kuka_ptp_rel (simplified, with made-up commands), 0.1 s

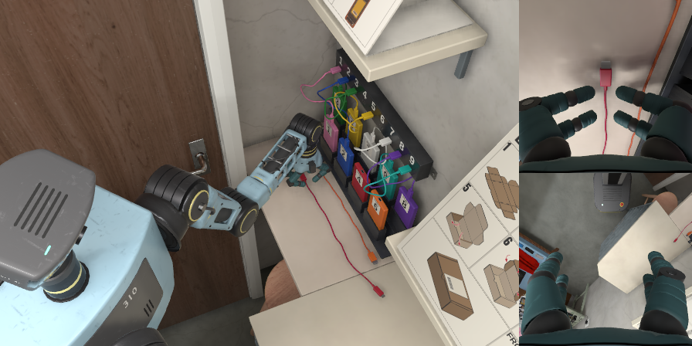R joints 150 29 -103 96 144 -103 -23, 330 -81 565, 0 0 -100, 0 100 0, 112, tips 19 -66 131, 19 66 131, -19 66 131, -19 -66 131. L joints 2 24 83 71 3 -96 149, 124 673 19, 3 -2 -100, 62 78 0, 22, tips 19 19 109, 19 -20 109, -19 -19 109, -19 19 109. Torso joints 850. Base. Camera 502 -124 1240, -34 50 -80, 87 49 -6

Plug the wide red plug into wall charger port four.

L: PTP_REL {A1 0.06, A2 -0.10, A3 -0.18, A4 -0.80, A5 -0.26, A6 0.93, A7 0.11}
L: GRIP(22.6)
